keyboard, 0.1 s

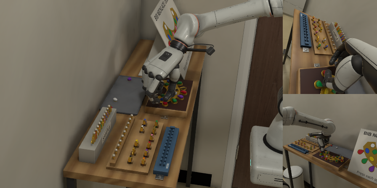R 96 790 1468, -7 100 -5, -73 -8 -68, 7, tips 25 46 158, 25 87 157, 9 61 105, -14 57 93, -30 56 84. Base. Camera 1685, 2 46 89, 100 -4 0

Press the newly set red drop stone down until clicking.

> a7 r3 w13 i2 e1 j1 z3
